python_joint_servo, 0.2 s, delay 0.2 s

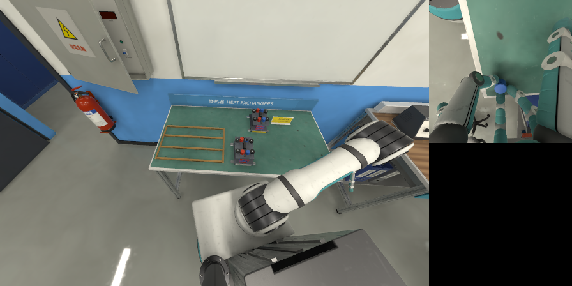R joints 82 59 73 0 48 -3, 155 -644 17, 0 0 -100, 20 -98 0, 22, tips 0 -18 147, 112 -36 130, 12 16 147, -11 16 147, -111 -36 131. Torso joints 692. Base. Camera 10 163 829, 56 -16 -82, -27 -96 0
arm.servo_j([1.424, 1.023, 1.277, 0.001, 0.839, -0.057])
arm.gripper.move(0.022)
arm.move_thumb(0.000, -0.018, 0.147)
arm.move_index(0.112, -0.036, 0.130)
arm.move_middle(0.012, 0.016, 0.147)
arm.move_ring(-0.011, 0.016, 0.147)
arm.move_little(-0.111, -0.036, 0.131)
torso.move(0.692)
base.move(0.000, 0.000, 0.000)

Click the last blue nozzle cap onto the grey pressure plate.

arm.servo_j([1.425, 1.019, 1.280, 0.001, 0.840, -0.058])
arm.gripper.move(0.003)
arm.move_thumb(0.000, 0.005, 0.132)
arm.move_index(0.109, -0.036, 0.133)
arm.move_middle(-0.001, -0.001, 0.134)
arm.move_ring(0.001, -0.002, 0.134)
arm.move_little(-0.109, -0.035, 0.133)
